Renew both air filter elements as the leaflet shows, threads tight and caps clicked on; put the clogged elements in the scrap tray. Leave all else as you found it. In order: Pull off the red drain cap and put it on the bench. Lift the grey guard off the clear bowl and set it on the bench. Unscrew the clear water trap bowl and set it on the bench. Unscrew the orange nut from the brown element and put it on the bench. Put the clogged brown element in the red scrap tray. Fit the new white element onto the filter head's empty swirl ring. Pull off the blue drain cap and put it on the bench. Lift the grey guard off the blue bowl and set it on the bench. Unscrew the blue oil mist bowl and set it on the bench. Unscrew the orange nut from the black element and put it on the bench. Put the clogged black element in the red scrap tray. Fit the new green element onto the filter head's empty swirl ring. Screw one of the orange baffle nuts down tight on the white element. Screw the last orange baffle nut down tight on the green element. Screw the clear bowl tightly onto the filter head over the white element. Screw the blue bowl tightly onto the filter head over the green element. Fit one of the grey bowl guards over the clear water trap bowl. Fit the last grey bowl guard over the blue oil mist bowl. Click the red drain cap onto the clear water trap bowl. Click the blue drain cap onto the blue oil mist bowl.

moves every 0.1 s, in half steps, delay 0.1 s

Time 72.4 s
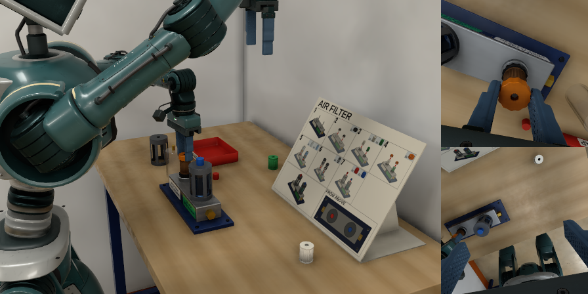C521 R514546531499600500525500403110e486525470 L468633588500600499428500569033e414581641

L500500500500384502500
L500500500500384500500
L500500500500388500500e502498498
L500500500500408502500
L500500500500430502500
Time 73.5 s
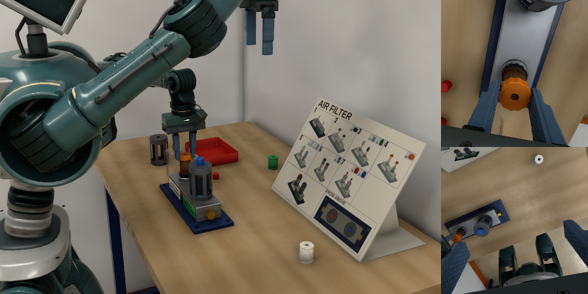C521 R514546531499600500525500403110e486525470 L468632588500600499409500458033e414582641

L500500500500552500500
L500500500500580500500
L500500500500602500500
L500500500500610500500
L500500500500612500500e500492502
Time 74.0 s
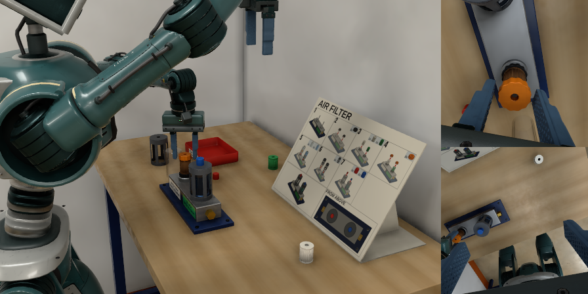C521 R514546531499600500525500403110e486525470 L468632588499600499406500535044e414582641

L500500500500612498500
L500498500500612498500
L500500500500612500500
L500500500500610500500
L500500500500610500500
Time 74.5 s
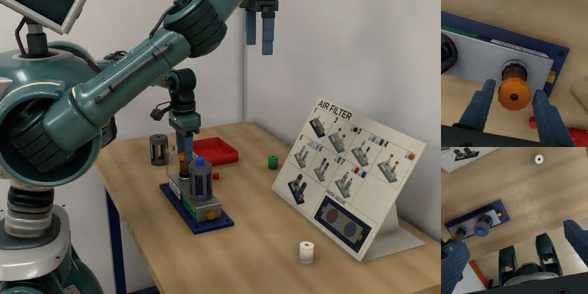C521 R514546531500600500525500403110e486525470 L468632588500600500475500597044e415580641

L500500500500612500500
L500500500498612498500e500490500
L500500500498612498500
L500500500500610500500
L500500500500610500500
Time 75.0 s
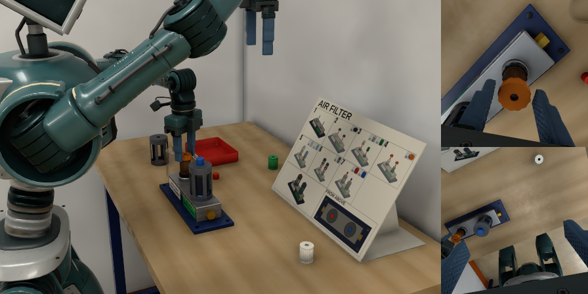C521 R514546531499600500525500403110e486525470 L468632588499600499579501561044e415579641

L502500500500612498500
L500500500500612498500
L500500500500612500500
L500500500500610500500e504490499
L500500500500610500500
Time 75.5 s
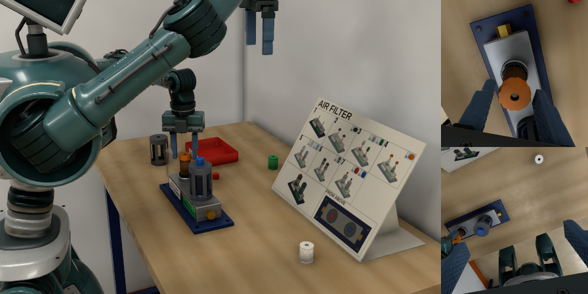C521 R514546531500600500525500403110e486525470 L468633588500600499595500470044e415578641

L500500500500612500500
L500500500500612500500
L500500500500608500500
L500500500500590500500
L500500500500564500460
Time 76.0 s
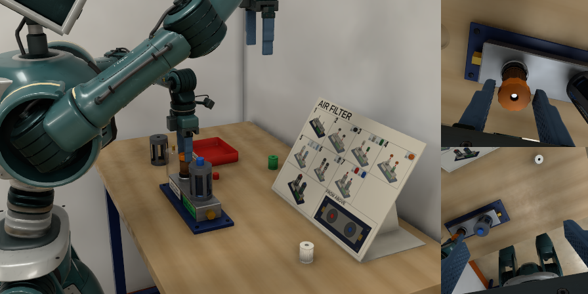C521 R514546531499600500525500403110e486525470 L468632588499600500524500403044e415578641

L500500500500512500460
L500500500500458500460
L500500500500420500464
L500500500500398500500e500496500
L500500500500390500500
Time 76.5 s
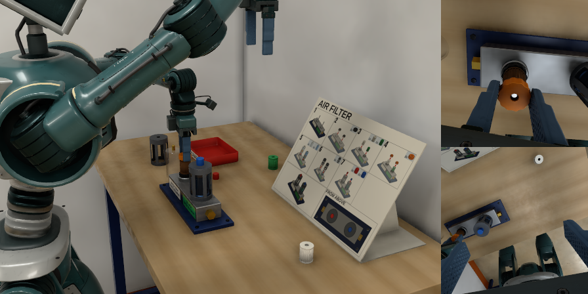C521 R514546531500600500525500403110e486525470 L468632588500600500556500417034e415578641

L500500500500388500500
L500500500500388500500
L500500500500388500500
L500500500500388500500
L500500500500388502500
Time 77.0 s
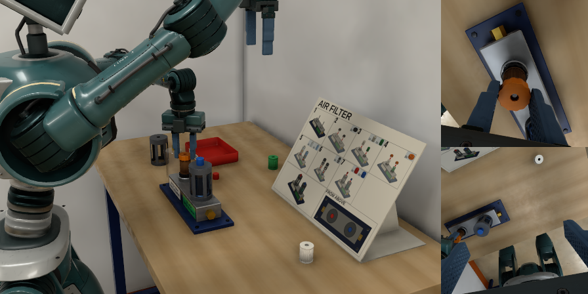C521 R514546531499600500525500403110e486525470 L468632588500600500600500498034e414579641

L500500500500388502500e502500500
L500500500500388500500
L500500500500388500500
L500500500500388502500
L502500500500390502500e504500499
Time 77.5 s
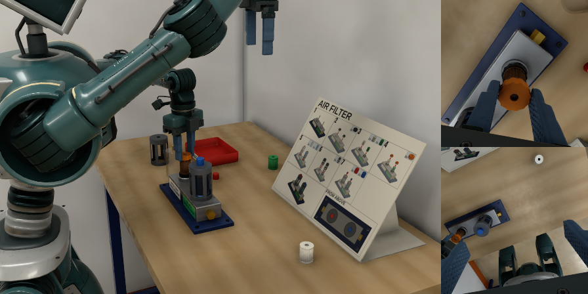C521 R514546531499600500525500403110e486525470 L468632588500600500541500591034e415580641

L502500500500388500500
L502500500500388500500
L500500500500388500500
L500500500500388500500
L500500500500388500500e500498500
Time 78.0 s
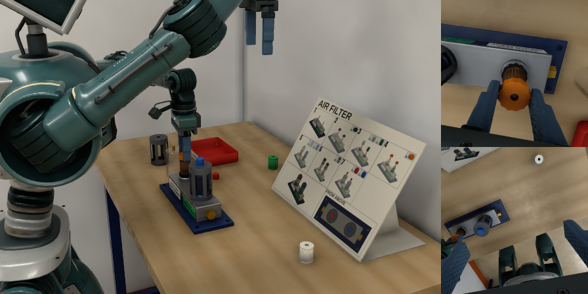C521 R514546531499600500525500403110e486525470 L468632588500600499449500586034e414581641

L500500500500388500500
L500500500500386500500
L500500500500388500500
L500500500500392502500
L500500500500410502500
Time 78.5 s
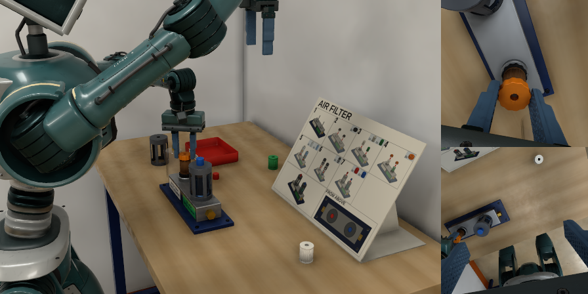C521 R514546531499600500525500403110e486525470 L468632588500600499401500487034e414582641

L500500500500432500500
L500500500500462500500
hold
hold
L500500500500526500514
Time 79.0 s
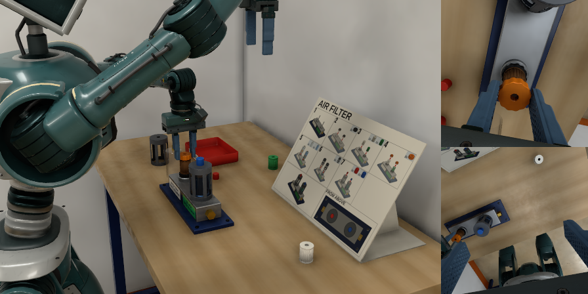C521 R514546531500600500525500403110e486525470 L468632588500600500410500456034e414582641

L500500500500556500510e502492500
L500500500500584500500
L500500500500602500500
L500500500500610500500
L500500500500612500500
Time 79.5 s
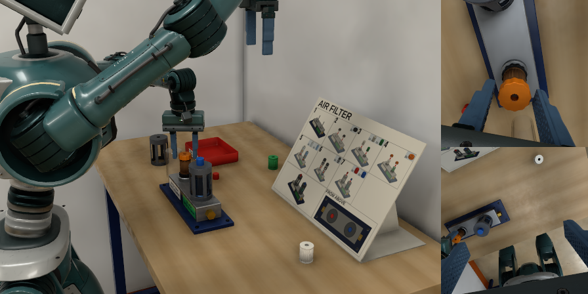C521 R514546531500600500525500403110e486525470 L468632588500600499403500524044e415581641

L500500500500612500500
L500500500500612500500e502488502
L500500500500612498500
L500500500500612498500
L500500500500612500500
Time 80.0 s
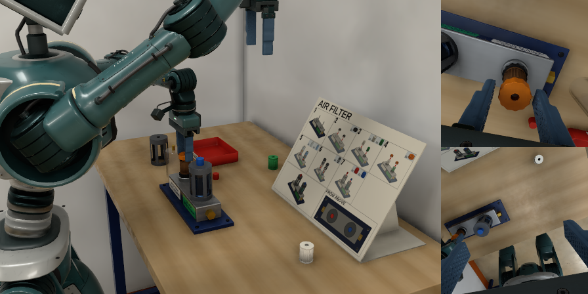C521 R514546530499600500525500403110e486525470 L468632588500600500474500596044e415580641

L500500500500612500500
L500500500498612500500
L500500500500614500500
L500500500500612498500
L500500500500612498500
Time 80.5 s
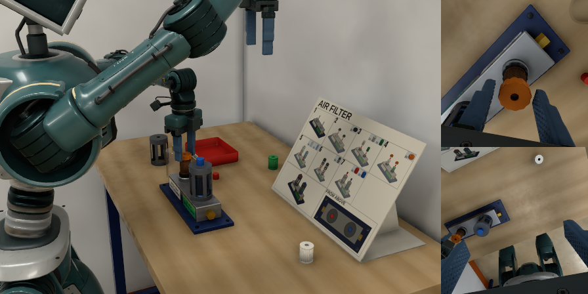C521 R514546531500600500525500403110e486525470 L468632588500600500572501569044e415580641

L500500500500612500500e500492502
L500500500500612500500
L500500500500612500500
L500500500500612500500
L500500500500612500500
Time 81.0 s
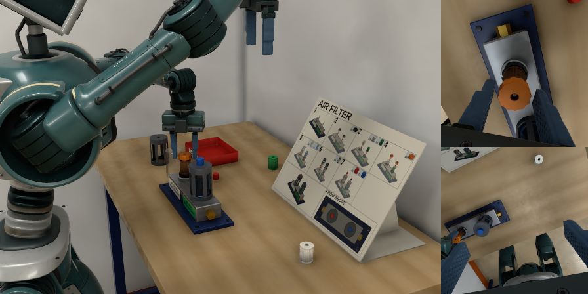C521 R514546531499600500525500403110e486525470 L468632588500600500595500470044e415579641

L500500500500612500500
L500500500500612500500
L500500500500608500500e502494500
L500500500500590500500
L500500500498564500460
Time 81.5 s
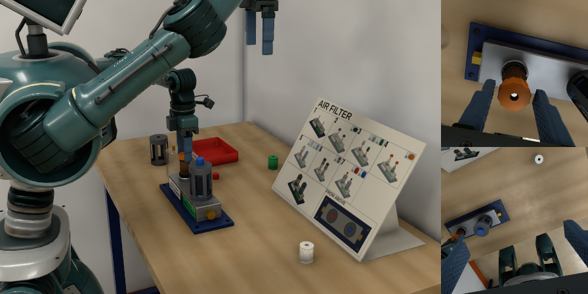C521 R514546531500600500525500403110e486525470 L468632588500600500523500403044e415578641

L500500500498512500460
L500500500500458500460
L500500500500420500467
L500498500500398500500
L500498500500390502500e502496500
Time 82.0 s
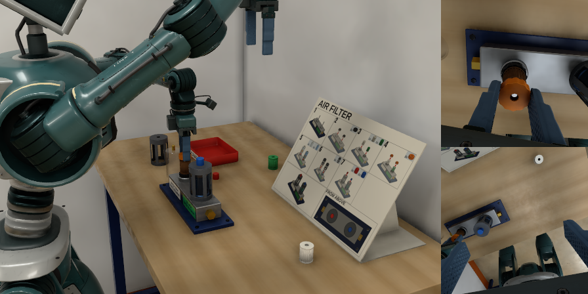C521 R514546531499600500525500403110e486525470 L468632588500600499546499411032e414579642

L500498500500388502500
L500498500500388502500
L500498500500388502500
L500498500500388502500
L500498500500388502500
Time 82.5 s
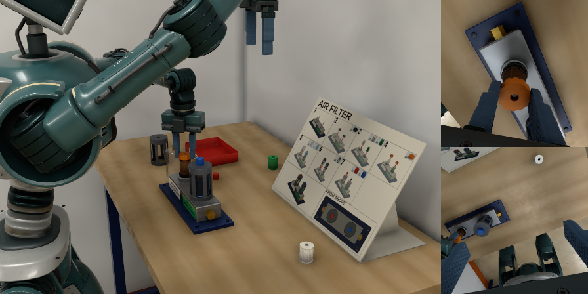C521 R514546531499600500525500403110e486525470 L468632588500600499600500507032e414579641

L500498500500388502500
L500498500500388502500e504496499
L500498500498388502500
L500496500498388502500
L500496500498388502500
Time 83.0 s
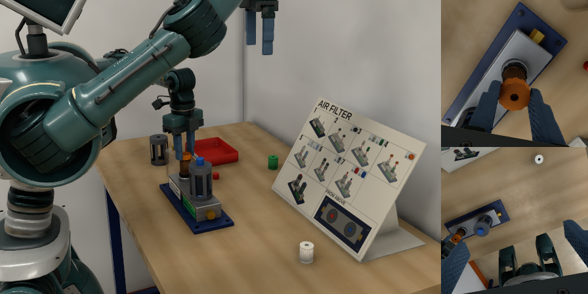C521 R514546530499600500525500403110e486525470 L468632588500600500542500591032e414579641

L500496500498386502500
L500496500498386502500
L500496500498388502500
L500496500500390502500e504494499
L500496500500388500500
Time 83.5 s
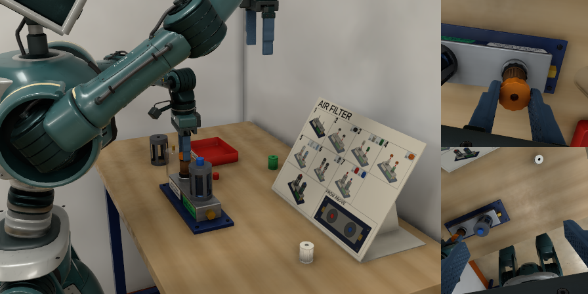C521 R514546531499600500525500403110e486525470 L468632588500600500449500586032e415580641

L500496500500388500500
L500496500500388502500
L500500500500388502500
L500500500500392500500
L500500500500410500500
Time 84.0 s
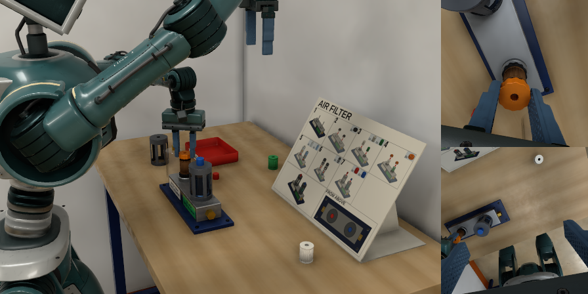C521 R514546531499600500525500403110e486525470 L468631588500600500401500488032e415581641

L500498500500432500500
L500494500500462500500
L500490500
L500492500
hold
